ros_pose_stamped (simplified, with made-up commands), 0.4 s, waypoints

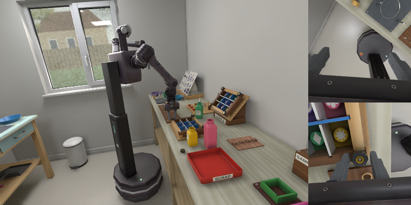R 123 -475 72, -1 0 -100, -83 56 1, 37. L 443 255 406, 0 0 -100, 0 -100 0, 110. Base. Camera -640 -1281 552, 57 76 -30, 78 -62 -10
right_pose: {position: {x: 0.1232, y: -0.4750, z: 0.0715}, orientation: {x: 0.468, y: -0.884, z: -0.002, w: 0.002}}
right_gripper: {position: 0.0375}
left_pose: {position: {x: 0.4434, y: 0.2553, z: 0.4063}, orientation: {x: -1.000, y: 0.000, z: 0.001, w: 0.001}}
left_gripper: {position: 0.1100}
base: {forward: 0.0000, left: 0.0000, turn_left: 0.000}

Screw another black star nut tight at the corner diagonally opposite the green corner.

right_pose: {position: {x: 0.1233, y: -0.4747, z: 0.0718}, orientation: {x: 0.486, y: -0.874, z: 0.000, w: 0.000}}
right_gripper: {position: 0.0175}
left_pose: {position: {x: 0.4429, y: 0.2553, z: 0.4062}, orientation: {x: -1.000, y: 0.000, z: 0.001, w: 0.000}}
